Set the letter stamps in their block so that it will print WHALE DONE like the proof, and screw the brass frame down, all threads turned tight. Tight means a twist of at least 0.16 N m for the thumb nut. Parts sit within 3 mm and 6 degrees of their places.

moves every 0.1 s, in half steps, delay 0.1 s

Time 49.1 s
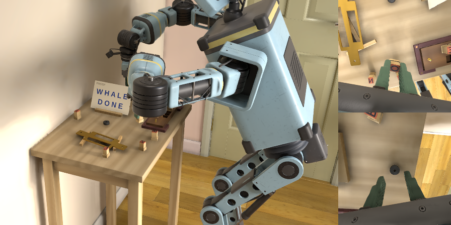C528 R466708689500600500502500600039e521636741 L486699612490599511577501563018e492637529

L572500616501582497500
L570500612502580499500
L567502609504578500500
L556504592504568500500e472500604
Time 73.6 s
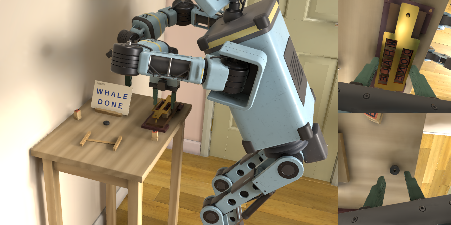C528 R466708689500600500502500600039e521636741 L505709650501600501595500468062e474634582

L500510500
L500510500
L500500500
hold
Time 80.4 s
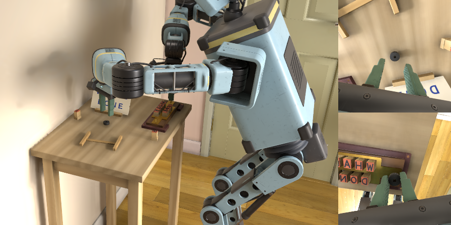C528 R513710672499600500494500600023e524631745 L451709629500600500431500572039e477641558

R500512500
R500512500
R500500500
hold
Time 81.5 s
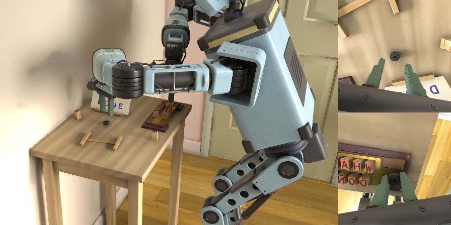C528 R513711672500600500494500600023e524632745 L451709629500600500431500572039e477641558

R500508500
R500506500
R500506500
R500506500
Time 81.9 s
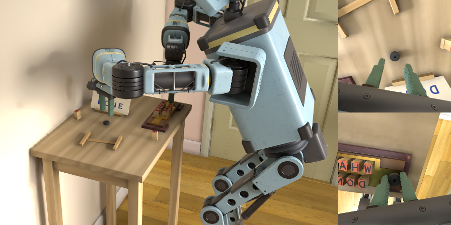C528 R513712672500600500494500600023e524633745 L451709629500600500431500572039e477641558

R500506500
R500506500
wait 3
R502506499
hold
R497506499
hold
R501506502
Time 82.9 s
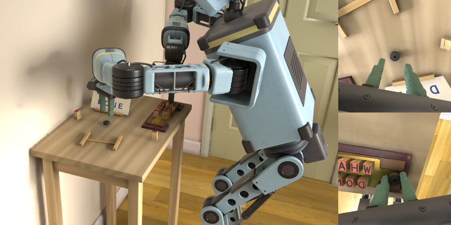C528 R513713672500600500494500600023e524634745 L451709629500600500431500572039e477641558

hold
R499506503
R501506504
R503506503
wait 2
R504506499
hold
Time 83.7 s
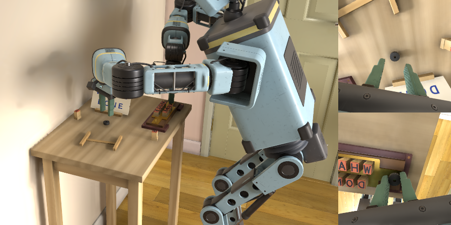C528 R513713672499600500494500600023e524634745 L451709629500600500431500572039e477641558

hold
R501506497
R499506496
hold
R496506500
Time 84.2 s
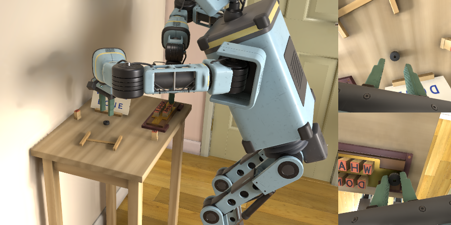C528 R513713672500600500494500600023e523634744 L451709629500600500431500572039e477641558

hold
R494506502
R494506502
R495506504
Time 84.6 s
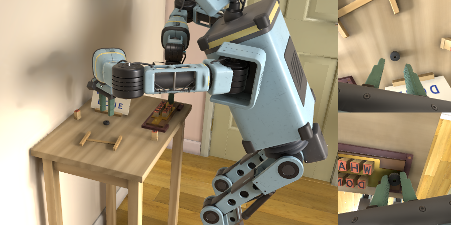C528 R513713672500600500494500600023e523634744 L451709629500600500431500572039e477641558

R494506507
R495506509
R494506511
R494506511
R496506510
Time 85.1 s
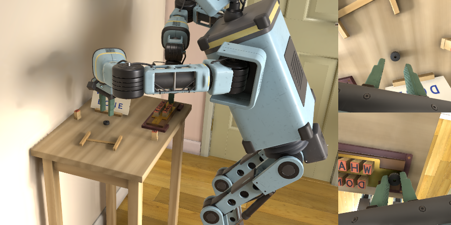C528 R513713672500600499494501600023e524634745 L451709629500600500431500572039e477641558

R497506510
R499506507
R501506504
R503506501
R502506499
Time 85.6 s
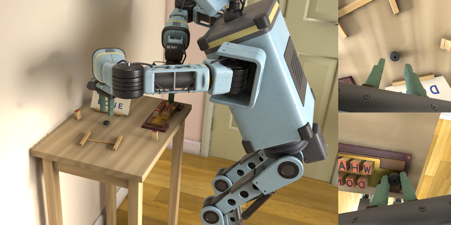C528 R513713672500600499494501600023e524634745 L451709629500600500431500572039e477641558

R504508499
R503506497
hold
R500506500
R503506501
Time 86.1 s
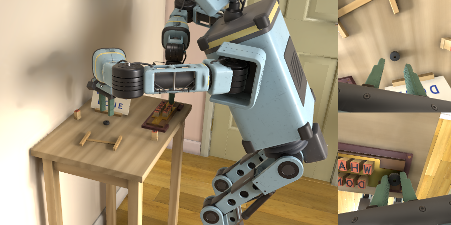C528 R513713672499600499494501600023e524634745 L451709629500600500431500572039e477641558

hold
R504506500
R505506502
R504506500
R506506500
R507506497
R509506496
R509506494
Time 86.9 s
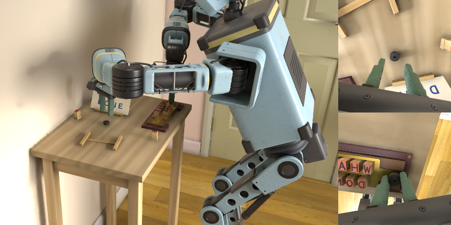C528 R513713672499600499495500600023e524634745 L451709629500600500431500572039e477641558

R510506492
R509506490
R508506493
R505506496
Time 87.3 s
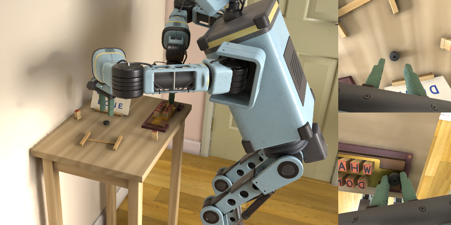C528 R513713672499600500495500600023e523634744 L451709629500600499431500572039e477641558

R502504499
R500500500
R499500503
R497502503
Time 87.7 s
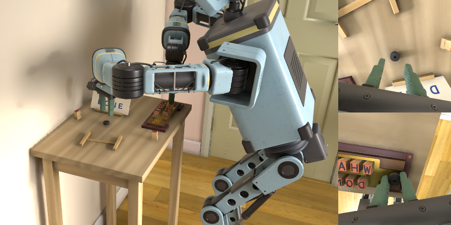C528 R513713672499600500494500600023e523634744 L451709629500600500431500572039e477641558

R499504503
R500506500
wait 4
R497508499
R497506497
R496506500
R493506499
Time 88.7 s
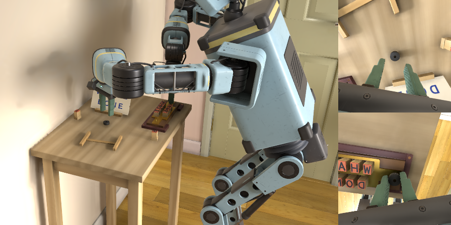C528 R513713672499600500494500600023e523634744 L451709629500600500431500572039e477641558

R491506499
R489506500
R487506501
hold
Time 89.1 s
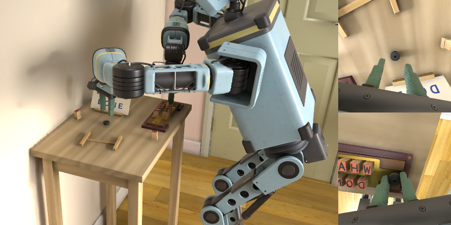C528 R513713672500600500494500600023e523634744 L452709629500600500431500572039e477641558

R493506503
R497504503
hold
R501502502500502500500
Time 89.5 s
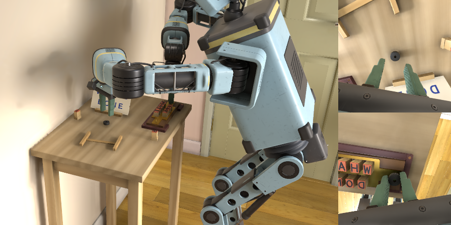C528 R513713672500600500494500600023e523634745 L451709629500600500431500572039e477641558

R503500501
R503498501500500500500
R502500499
R501504497
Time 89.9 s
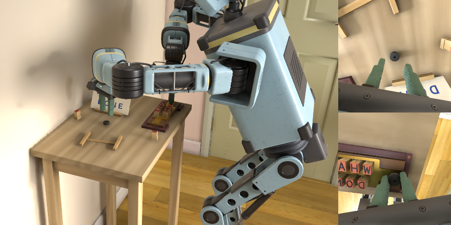C528 R513713672500600500495500600023e524634745 L451709629500600500431500572039e477641558

R501506497
R502508499
hold
R508508499
R510506498
R509506496
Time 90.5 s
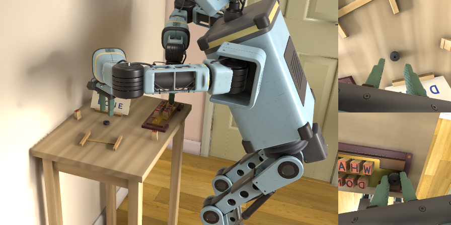C528 R513713672500600500495500600023e524634745 L451709629500600500431500572039e477641558

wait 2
R511508496
R509508494
R509506494
R506504498
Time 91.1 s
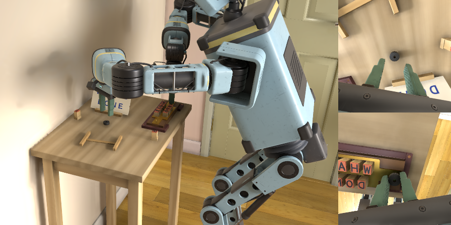C528 R513713672499600500495500600023e523634744 L451709629500600500431500572039e477641558

R504500499
R500500500
R499502503
R499504503
R498508501
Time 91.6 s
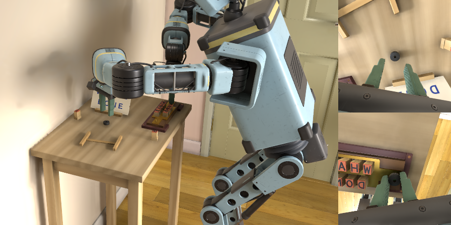C528 R513713672500600500495500600023e524635745 L451709629500600500431500572039e477641558

hold
R500508500
R501506502
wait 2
R498506501
R497506503
R498508505
R498506505
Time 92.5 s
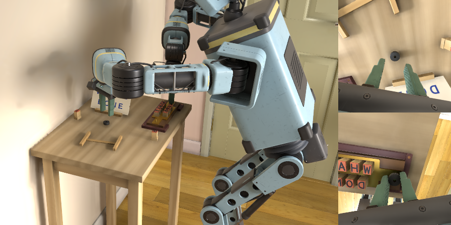C528 R513713672500600500495500600023e524635745 L451709629500600500431500572039e477641558

R496506506
R497508508
R498506512
R496506512
R495508515
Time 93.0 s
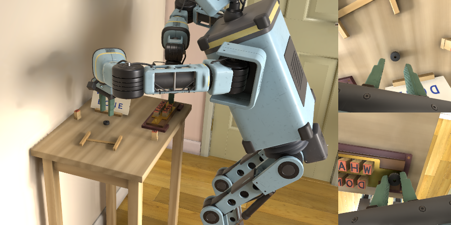C528 R513713672500600499494501600023e524635746 L451709629500600500431500572039e477641558

R497506514
R497502510
R499500507
R501502502
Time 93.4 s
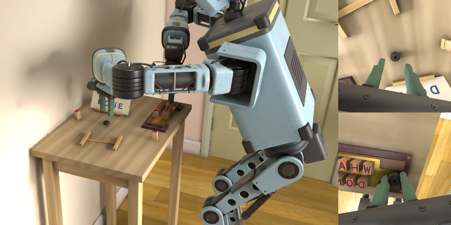C528 R513713672500600498494502600023e524635746 L451709629500600500431500572039e477641558

R500504500
R500506500
R500508500
hold
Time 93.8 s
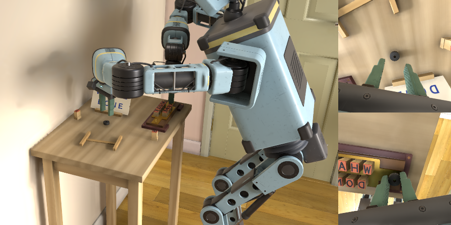C528 R513713672500600499495501600023e524635746 L451709629500600500431500572039e477641558

R500506500
R501506502
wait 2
R501506504
R503506503
R504506505
R507508506
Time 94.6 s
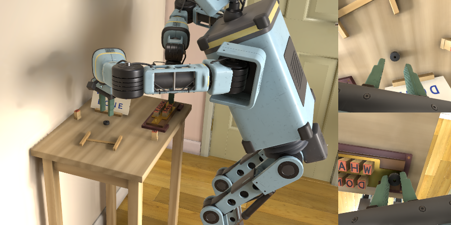C528 R513713672500600499495501600023e524635746 L451709629500600500431500572039e477641558

hold
R509506507
R512508508
R511508511
R510508509
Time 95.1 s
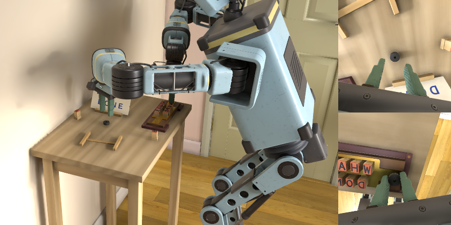C528 R513713672499600499495501600023e524635746 L451709629500600500431500572039e477641558

R507508508
R506508504
R503508501
R499508498
R499508496
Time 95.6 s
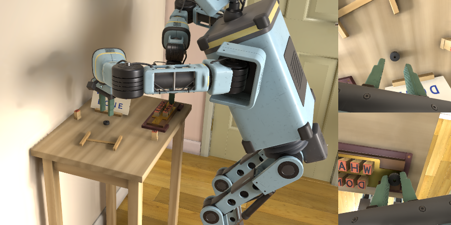C528 R513713672499600499495501600023e524635746 L451709629500600500431500572039e477641558

R497508497
hold
R498506501
R499506503
R500506500
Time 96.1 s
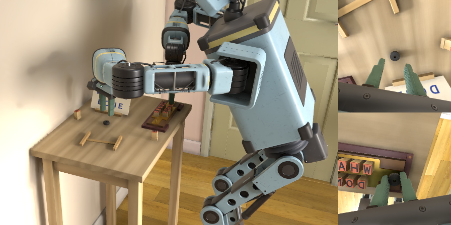C528 R513713672500600499495501600023e524635745 L451709629500600500431500572039e477641558

R501506497
R502506499
R504506499
R505506496
R506506493
R508506493
R509506490
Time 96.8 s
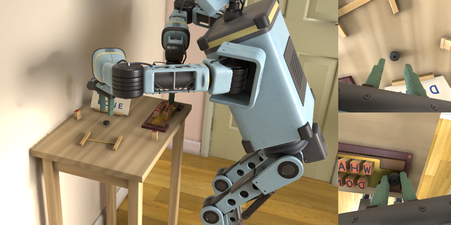C528 R513713672500600500495500600023e523635745 L451709629500600499431500572039e477641558

hold
R505502491
R504500494
R502500499
R501502502
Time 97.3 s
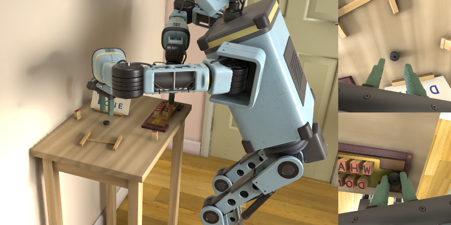C528 R513713672499600501495499600023e523635744 L451709629500600500431500572039e477641558

R501504502
R501506502
R500508500
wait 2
R498506501
hold
R500506500
hold
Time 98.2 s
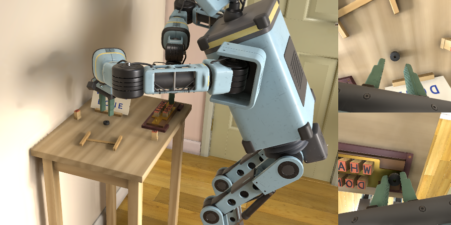C528 R513713672500600500495500600023e523635744 L451709629500600500431500572039e477641558

R497506499
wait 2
L497510499
L497522499
L497540499
L497552499
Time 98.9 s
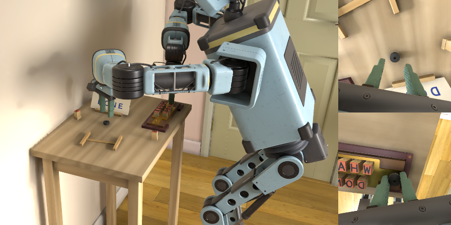C528 R513713672500600500495500600023e523635744 L451711629500600500431500572039e477642558

L497544499
L497530499500500500488
L499514498
L500506500
